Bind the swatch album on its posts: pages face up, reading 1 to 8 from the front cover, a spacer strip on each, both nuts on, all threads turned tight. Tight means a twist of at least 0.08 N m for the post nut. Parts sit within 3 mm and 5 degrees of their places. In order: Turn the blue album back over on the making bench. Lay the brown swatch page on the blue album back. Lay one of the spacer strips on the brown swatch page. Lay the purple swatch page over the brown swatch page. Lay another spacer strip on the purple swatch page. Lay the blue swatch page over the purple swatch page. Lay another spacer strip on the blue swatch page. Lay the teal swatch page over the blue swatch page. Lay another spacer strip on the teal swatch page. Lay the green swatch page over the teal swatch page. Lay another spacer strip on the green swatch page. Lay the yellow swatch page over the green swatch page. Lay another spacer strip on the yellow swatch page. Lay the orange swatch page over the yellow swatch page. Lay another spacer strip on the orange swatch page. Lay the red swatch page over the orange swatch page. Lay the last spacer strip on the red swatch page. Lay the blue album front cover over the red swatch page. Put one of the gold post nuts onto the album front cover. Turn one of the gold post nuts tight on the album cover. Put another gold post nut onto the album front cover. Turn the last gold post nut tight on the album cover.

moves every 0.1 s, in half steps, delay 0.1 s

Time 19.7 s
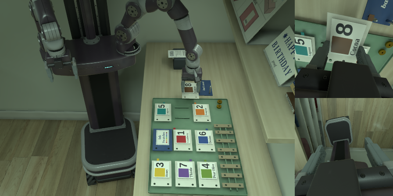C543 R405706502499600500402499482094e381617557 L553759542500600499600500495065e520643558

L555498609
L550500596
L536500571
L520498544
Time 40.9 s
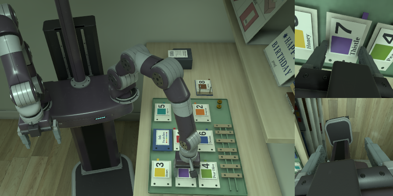C543 R405706414499600500402499481094e380617468 L535777423500600500600500495074e512658446

hold
hold
hold
L497490502
L497478502
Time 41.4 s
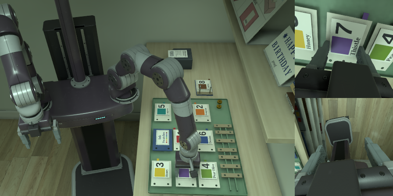C543 R405706414499600500402499481094e380617468 L535777423500600500600500495065e512657446

L501456511
L504428528
L510420554
L517436587
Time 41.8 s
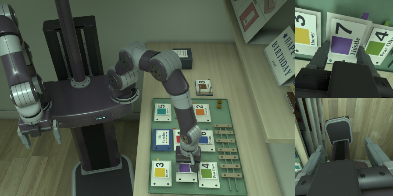C543 R405706413499600500402499481094e380617468 L535768426500600500600500495065e510650451

L524460611
L529484624
L529496628
L529500631
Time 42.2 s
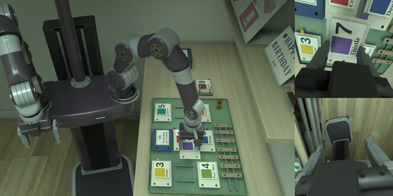C543 R405706414499600500402499481094e380617468 L541759451500600499600500495065e512640470

L528500629
L529500631
L529498631502502499500
L529498631
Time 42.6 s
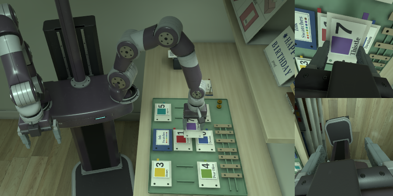C543 R405706414499600500402500481094e380617468 L547759476500600499600500495065e516639483

L530500630
L529500628
L529500628
L530500630
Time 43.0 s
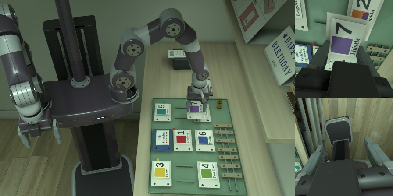C543 R405706414499600500402500481094e380617468 L554759508500600499600500494065e520642504

L531498632
L530498630
L529500631
L529500631
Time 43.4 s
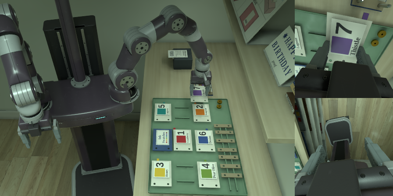C543 R405706414499600500402500481094e380617468 L561759536500600499600500494065e522648519

L527500620
L526500607
L520506579
L511514547
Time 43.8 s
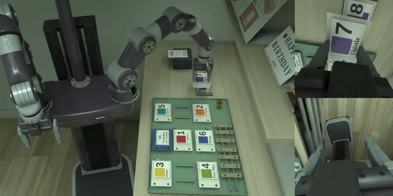C543 R405706414499600500402500481094e380617468 L566759559500600500600500494065e524655529

L502516520
L499508505
hold
hold
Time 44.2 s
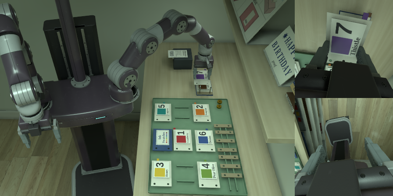C543 R405706414499600500402499481094e380617468 L567762565500600500600500494065e525659533

hold
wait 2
L500498496
hold
hold
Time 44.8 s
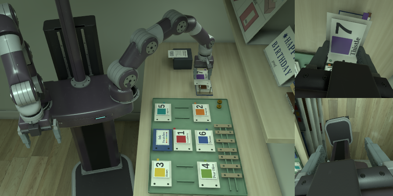C543 R405706414499600500402499481094e380617468 L568762565500600501600500494065e525659533

hold
L508500498
L517504497
L520504498
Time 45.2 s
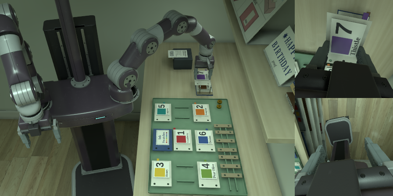C543 R405706414499600500402499481094e380617468 L569762565500600501600500494065e526661533

L518504499501498502500
L510502497
L503502498
L499506498
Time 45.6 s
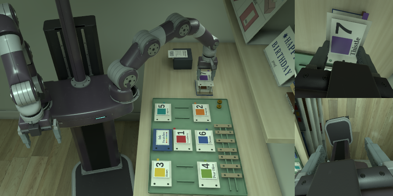C543 R405706414499600500402499481094e380617468 L572764565499600501600501495065e528663532

L499510498
L500512500
L500518500
L499528498
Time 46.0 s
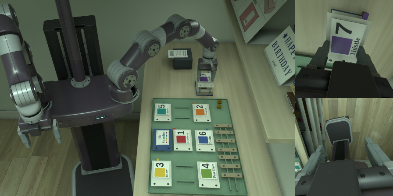C543 R405706414499600500402499481094e380617468 L572767565499600501600501495065e529666533

L499538498
L499542498
L499540498
L497526499
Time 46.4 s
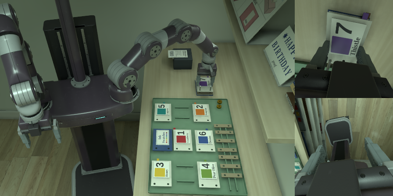C543 R405706414499600500402499481094e380617468 L573776565499600501600501495065e531672534

L497512499
hold
hold
hold
L499500498498500501509
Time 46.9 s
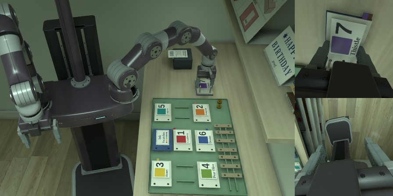C543 R405706414499600500402499481094e380617468 L573778565500600501600500495065e531673534

hold
hold
hold
L497494499
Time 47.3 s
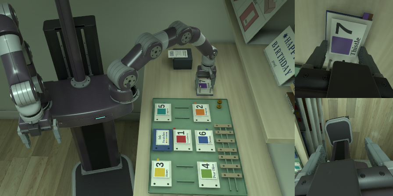C543 R405706414499600500402499481094e380617468 L573778565499600501600501495074e531674534

L497482499
L499458498
L499428498
L499422489500504500500
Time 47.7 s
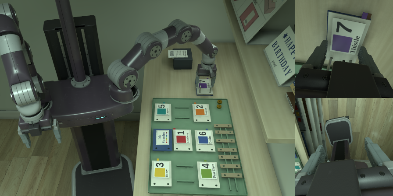C543 R405706414499600500402499481094e380617468 L573774565499600501600501495074e530670534

L499442470500508500500
L502466443500516500500
L503484413500528500500
L506494389500536500500
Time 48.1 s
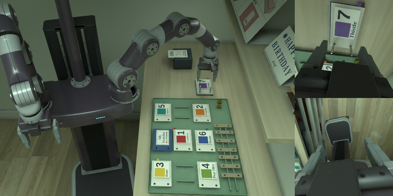C543 R405706414499600500402499481094e380617468 L573761556500600501599500485074e528658526

L507498374498540501500
L505498371498540501500
L504498369498540501500
L506498372497540499500
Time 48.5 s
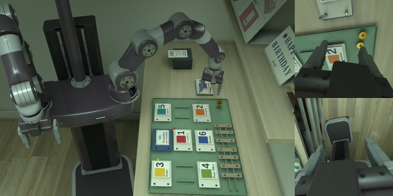C543 R405706414499600500402499481094e380617468 L575761529500600502590501457074e530653510

L506500370497540499500
L506498370498542501500
L506498370498542501500
L506498370497540499500
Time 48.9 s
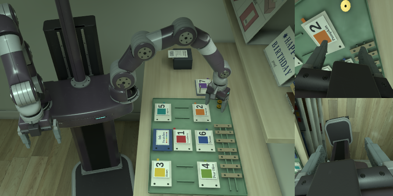C543 R405706414499600500402499481094e380617468 L577761504500600502575501434074e531651498

L507500372497540499500
L506502370497542499500
L506506370497540499500
L509510371497540499500
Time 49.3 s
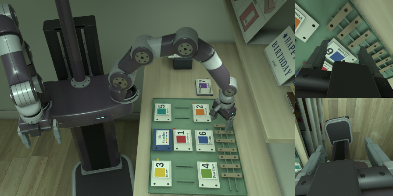C543 R405706414499600500402499481094e380617468 L579761476500600501551501414074e531653482

L508516369498542501500
L507516372498540501500
L507516372497540499500
L507516379497538499500
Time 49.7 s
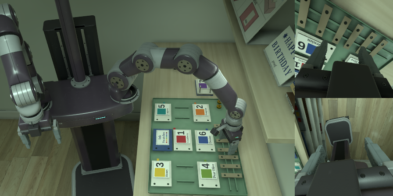C543 R405706414499600500402499481094e380617468 L581764447500600501523502403074e532661466

L505516396497534499500
L505512424497526499500
L503508457497514499500
L501504481497506499500
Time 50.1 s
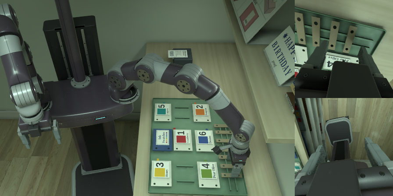C543 R405706413499600500402499481094e380617469 L583768423500600501496501400074e533673453

hold
hold
hold
hold
hold
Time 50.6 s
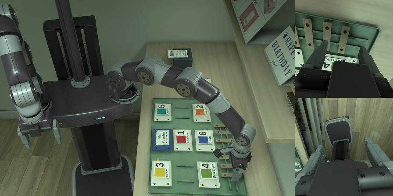C543 R405706414499600500402499481094e380617469 L583769422500600500495500400074e533674452

L498496504
hold
hold
hold
L499506503500500500460
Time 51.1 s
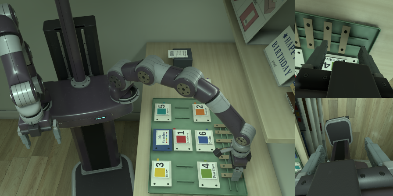C543 R405706414499600500402499481094e380617468 L583769422500600500495500400074e533673452

L499514503500500500460
L498520501500500500460
L497524502499500498484
L497524502
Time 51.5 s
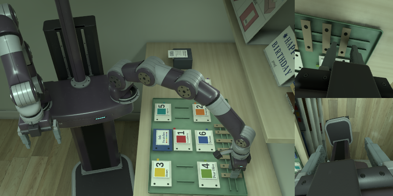C543 R405706414499600500402499481094e380617468 L583773422500600500495500400033e533676452

L498518501
L498512501
L498508501
hold
